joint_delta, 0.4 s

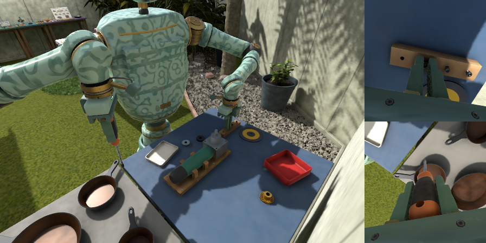R joints 91 65 -69 120 146 -135 -136, 398 -308 271, -1 -2 -100, 88 -47 1, 30. L joints 67 49 -88 119 93 -99 109, 373 197 35, 0 0 -100, -12 99 0, 7. Torso joints 346. Base. Camera 839 -375 585, -67 45 -58, 59 81 -5

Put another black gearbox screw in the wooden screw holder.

R501500500500501499501470 L500502500502500500500515 B500500500
